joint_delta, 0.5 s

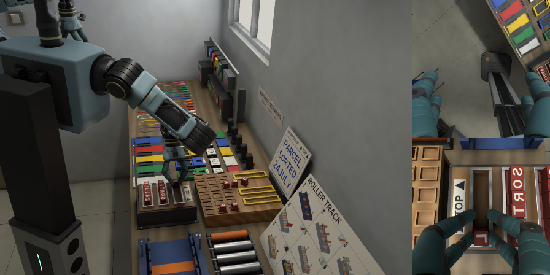R joints 20 48 -59 105 -131 103 104, 277 -276 47, -36 -27 -89, -59 81 -1, 14, tips 19 -15 131, 19 15 131, -19 16 132, -19 -16 131. L joints 138 61 -109 123 -58 98 -29, 352 213 464, 0 0 -100, 0 -100 0, 112, tips 19 66 131, 19 -66 131, -19 -66 131, -19 66 131. Torso joints 890. Base. Camera -768 -871 911, 79 36 -49, 42 -91 2

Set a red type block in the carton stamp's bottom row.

R500500500500499500501516t500492500i500508500m500504497r500497498
